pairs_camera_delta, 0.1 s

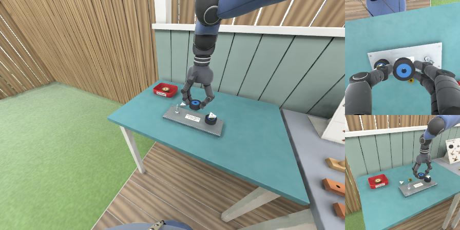R 114 -61 556, 2 76 65, -78 -39 48, 49, tips 0 -34 177, 15 36 179, -15 37 179. Camera 454, 0 -76 -65

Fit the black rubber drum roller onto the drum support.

position x=-35 y=-17 z=+18 rotation rx=-0.1 ry=-6.8 rz=-5.1 grip=-15 thumb thumb_x=+0 thumb_y=+16 thumb_z=-5 index index_x=+0 index_y=-13 index_z=-2 middle middle_x=+0 middle_y=-13 middle_z=-2
